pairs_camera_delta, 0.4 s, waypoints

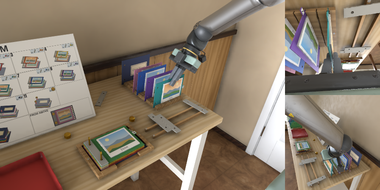R 111 -49 903, -52 84 15, 61 48 -63, 4. Camera 536, 6 -84 -53

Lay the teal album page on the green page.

position x=-6 y=-9 z=-12 rotation rx=+0.1 ry=+0.1 rz=+0.1 grip=-4
